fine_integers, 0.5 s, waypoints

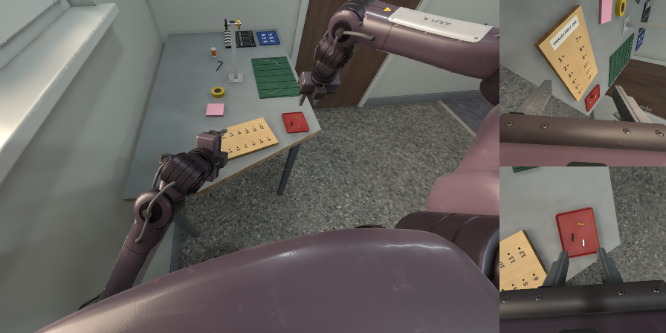R 583 -375 142, 31 -9 -95, -28 -96 0, 41. L 470 -39 141, 70 -41 -59, 51 -29 81, 88. Camera 122 -22 566, 52 -15 -84, -29 -96 0
58292,-37532,14226,30268,-4350,5069,4053,47016,-3874,14094,19587,11305,5680,8764

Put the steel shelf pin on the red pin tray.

done
